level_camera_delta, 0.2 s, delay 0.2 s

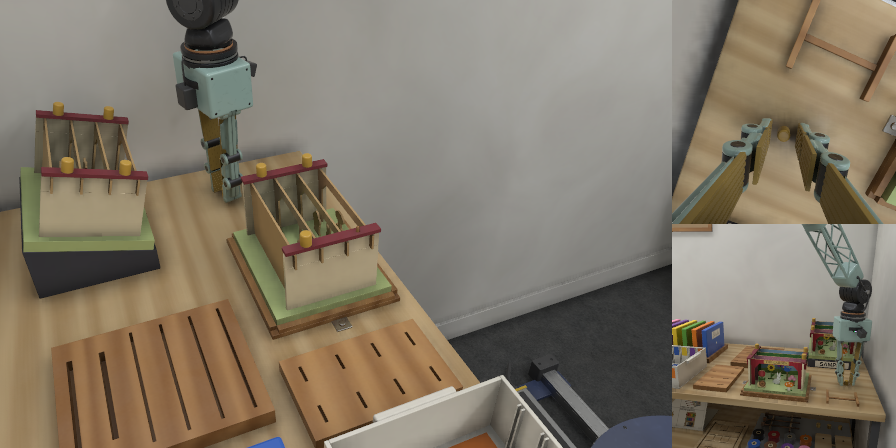R -200 611 960, 0 100 0, 62 0 -78, 32. Base. Camera 639, 0 59 81, 100 -1 0

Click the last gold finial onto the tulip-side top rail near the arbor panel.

R500500500500500500468 B500500500
